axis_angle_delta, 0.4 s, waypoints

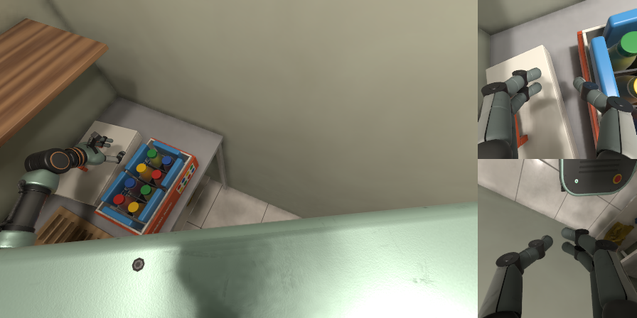R 183 -237 774, 15 0 -99, -1 100 0, 12, tips 0 -15 146, 12 14 147, -12 14 147. L 527 418 942, 60 -20 -77, -61 -74 -29, 45, tips 0 31 145, 12 -30 147, -12 -31 147. Base. Camera 112 -5 1606, 44 -4 -90, -10 -100 0

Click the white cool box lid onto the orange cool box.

right position: 0.0 0.0 0.0; gripper: 1.2; thumb: 0.0 0.0 0.0; index: 0.0 0.0 0.0; middle: 0.0 0.0 0.0
left position: 2.6 12.7 -3.5; rotation: -0.21 0.21 0.96 19.2; gripper: 4.5; thumb: 0.0 0.0 0.0; index: 0.0 0.0 0.0; middle: 0.0 0.0 0.0
base: 0.0 0.0 0.0
